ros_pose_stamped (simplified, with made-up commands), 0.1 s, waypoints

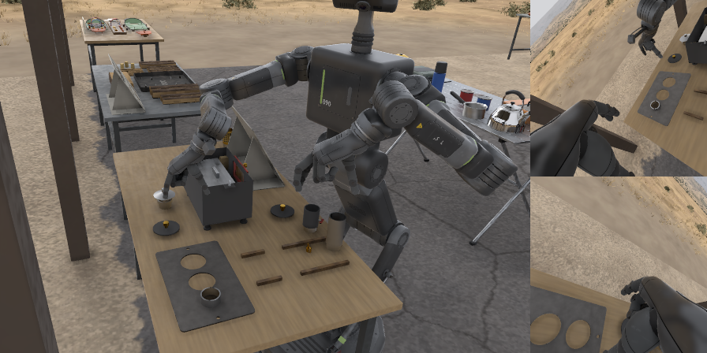R 557 -87 259, -9 4 -99, 85 -52 -10, 71, tips 15 -12 123, 16 105 124, 6 44 74, -10 40 66, -22 40 59. L 448 343 444, 0 0 -100, -71 70 0, 96, tips 15 12 123, 24 -105 124, 6 -106 125, -10 -40 67, -22 -39 60. Base. Camera 1073 906 883, -56 -69 -45, -79 61 4
right_pose: {position: {x: 0.5569, y: -0.0872, z: 0.2591}, orientation: {x: -0.872, y: -0.487, z: 0.030, w: 0.042}}
right_gripper: {position: 0.0715}
right_thumb: {thumb_x: 0.0153, thumb_y: -0.0120, thumb_z: 0.1229}
right_index: {index_x: 0.0156, index_y: 0.1052, index_z: 0.1236}
right_middle: {middle_x: 0.0061, middle_y: 0.0437, middle_z: 0.0745}
right_ring: {ring_x: -0.0099, ring_y: 0.0404, ring_z: 0.0656}
right_little: {little_x: -0.0217, little_y: 0.0395, little_z: 0.0594}
left_pose: {position: {x: 0.4485, y: 0.3435, z: 0.4437}, orientation: {x: 0.385, y: -0.923, z: 0.001, w: 0.001}}
left_gripper: {position: 0.0960}
left_thumb: {thumb_x: 0.0151, thumb_y: 0.0123, thumb_z: 0.1230}
left_index: {index_x: 0.0241, index_y: -0.1054, index_z: 0.1243}
left_middle: {middle_x: 0.0059, middle_y: -0.1062, middle_z: 0.1253}
left_ring: {ring_x: -0.0097, ring_y: -0.0405, ring_z: 0.0665}
left_little: {little_x: -0.0216, little_y: -0.0391, little_z: 0.0601}
base: {forward: 0.0000, left: 0.0000, turn_left: 0.000}

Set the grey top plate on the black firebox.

right_pose: {position: {x: 0.5569, y: -0.0872, z: 0.2531}, orientation: {x: -0.857, y: -0.513, z: 0.032, w: 0.034}}
right_gripper: {position: 0.0616}
right_thumb: {thumb_x: 0.0153, thumb_y: -0.0030, thumb_z: 0.1249}
right_index: {index_x: 0.0156, index_y: 0.0952, index_z: 0.1256}
right_middle: {middle_x: 0.0058, middle_y: 0.0440, middle_z: 0.0755}
right_ring: {ring_x: -0.0099, ring_y: 0.0404, ring_z: 0.0653}
right_little: {little_x: -0.0215, little_y: 0.0395, little_z: 0.0595}
left_pose: {position: {x: 0.4503, y: 0.3294, z: 0.4337}, orientation: {x: 0.387, y: -0.922, z: 0.002, w: 0.002}}
left_thumb: {thumb_x: 0.0151, thumb_y: 0.0083, thumb_z: 0.1240}
left_index: {index_x: 0.0240, index_y: -0.0984, index_z: 0.1253}
left_middle: {middle_x: 0.0059, middle_y: -0.1022, middle_z: 0.1253}
left_ring: {ring_x: -0.0097, ring_y: -0.0405, ring_z: 0.0671}
left_little: {little_x: -0.0212, little_y: -0.0391, little_z: 0.0604}
base: {forward: -0.0002, left: -0.0001, turn_left: 0.000}
